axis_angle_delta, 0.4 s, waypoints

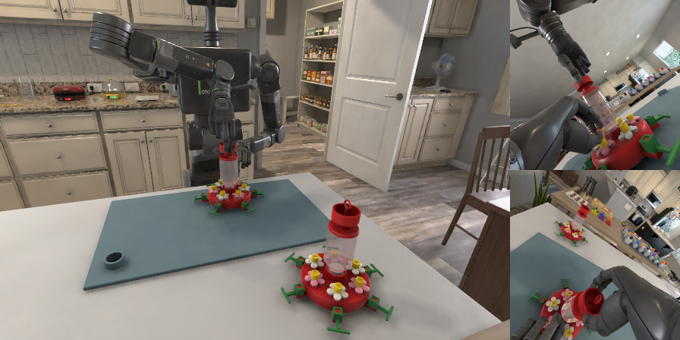R 379 -25 204, 0 1 -100, 99 -16 -1, 44, tips 14 17 124, 24 75 125, 6 76 125, -10 43 56, -22 41 51. L 340 5 82, 80 -25 -54, -52 15 -84, 2, tips 15 -39 124, 24 -56 125, 6 -56 125, -10 -40 66, -21 -39 59. Base. Camera 1160 -194 462, -87 29 -39, 31 95 2

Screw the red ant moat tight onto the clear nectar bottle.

right position: 0.1 -0.1 -0.2; rotation: -0.01 0.00 -1.00 45.9; gripper: 2.9; thumb: 0.3 2.8 -0.6; index: -0.2 -1.4 -0.2; middle: -0.1 -1.3 -0.3; ring: 0.0 -0.1 0.0; little: 0.1 0.0 0.0
left position: 0.0 0.0 -1.0; rotation: 0.62 0.78 -0.07 1.3; gripper: 3.6; thumb: -0.2 3.4 0.3; index: -0.1 -0.1 0.1; middle: 0.0 0.0 0.0; ring: 0.0 0.0 -0.1; little: 0.0 0.0 -0.1
base: -0.1 -0.1 0.0
